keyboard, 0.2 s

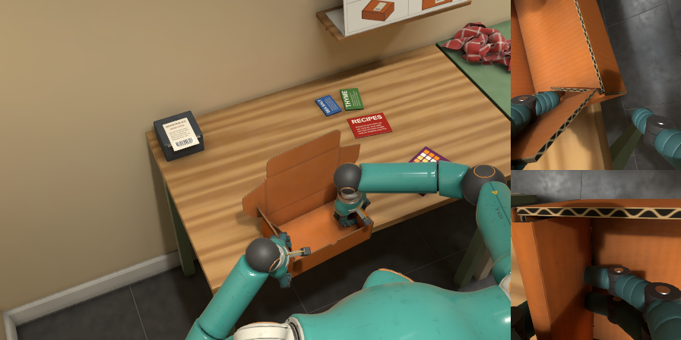R 233 1339 944, 15 97 19, -83 23 -51, 2, tips 0 -23 147, 12 -2 141, -12 -4 140. L 49 1281 779, 24 86 46, 12 45 -89, 57, tips 0 39 146, 12 -38 147, -12 -33 147. Base. Camera 1364, -2 77 64, 100 2 0

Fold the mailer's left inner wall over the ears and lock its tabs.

R> x2 L> z4 middle 0 -3 -1
